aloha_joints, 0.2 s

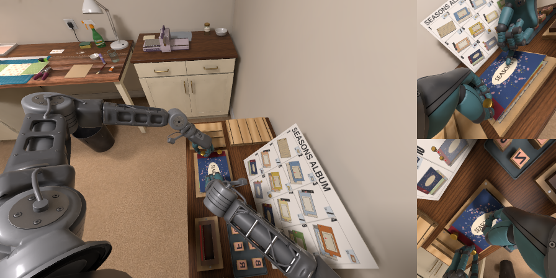R joints 63 2 -95 97 38 -59 -137, 408 253 79, 47 84 -27, -12 -24 -96, 0, tips 33 78 94, 29 109 122, 5 40 64, -10 37 58. L joints 55 83 -81 107 106 -38 -48, 448 356 31, 0 1 -100, -56 83 1, 16, tips 15 -31 124, 24 -62 125, 6 -62 124, -10 -40 62. Torso joints 436. Base. Head 48 55. Camera 209 54 686, 39 43 -82, 74 -67 0
[0.963, 1.445, -1.411, 1.873, 1.850, -0.656, -0.829, 0.17, 0.015, -0.031, 0.124, 0.024, -0.062, 0.125, 0.006, -0.062, 0.124, -0.010, -0.040, 0.062, 1.102, 0.040, -1.651, 1.701, 0.655, -1.032, -2.395, 0.00, 0.033, 0.078, 0.094, 0.029, 0.109, 0.122, 0.005, 0.040, 0.064, -0.010, 0.037, 0.058, 0.436, 0.000, 0.000, 0.000, 0.832, 0.953]

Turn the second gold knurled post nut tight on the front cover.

[1.057, 1.347, -1.460, 1.717, 2.067, -0.925, -1.311, 0.02, 0.018, -0.049, 0.118, 0.022, -0.053, 0.122, 0.006, -0.054, 0.121, -0.010, -0.040, 0.059, 1.094, 0.044, -1.655, 1.698, 0.648, -1.021, -2.393, 0.00, 0.033, 0.078, 0.094, 0.030, 0.124, 0.115, 0.005, 0.041, 0.064, -0.010, 0.038, 0.059, 0.436, 0.000, 0.000, 0.000, 0.831, 0.953]
